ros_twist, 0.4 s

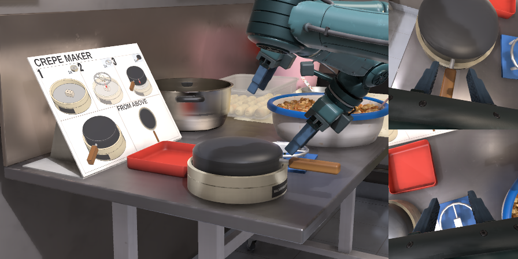R 520 -376 941, 47 -6 -88, -14 -99 0, 52. L 371 -106 875, 62 -8 -78, -13 -99 0, 50. Base. Camera 179 1005 1171, 34 -91 -23, -94 -35 0

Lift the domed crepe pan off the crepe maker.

right_twist: {linear: {x: 0.000, y: 0.000, z: 0.000}, angular: {x: 0.00, y: 0.00, z: 0.00}}
right_gripper: {position: 0.052}
left_twist: {linear: {x: 0.004, y: 0.002, z: -0.119}, angular: {x: -0.05, y: -0.37, z: 0.00}}
left_gripper: {position: 0.050}
cmd_vel: {linear: {x: 0.000, y: 0.000}, angular: {z: 0.000}}
